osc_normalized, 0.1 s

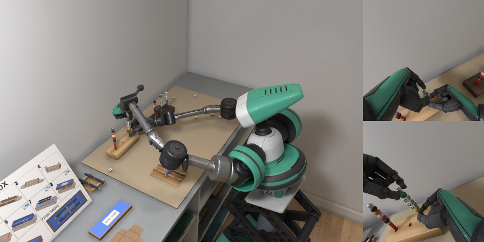R 720 261 74, 17 91 -37, 98 -18 1, 0, tips 17 37 125, 17 56 126, 6 45 63, -10 43 56, -22 42 51. L 720 267 171, 2 -35 -93, -100 -8 1, 9, tips 15 -30 124, 15 -64 125, 7 -44 74, -10 -40 66, -21 -39 60. Base. Camera -311 1120 1092, 51 -63 -58, -78 -63 1

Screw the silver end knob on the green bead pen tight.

[0.000, 0.000, 0.000, 0.000, 0.000, 0.000, 1.00, 0.000, 0.000, 0.000, 0.000, 0.000, 0.000, 0.000, 0.000, 0.000, 0.000, 0.000, 0.000, 0.000, 0.000, 0.000, 0.002, 0.000, 0.001, 0.064, 0.010, 0.036, 0.80, 0.000, 0.000, 0.000, 0.000, 0.000, 0.000, 0.000, 0.000, 0.000, 0.000, 0.000, 0.000, 0.000, 0.000, 0.000, 0.000, 0.000, 0.000]
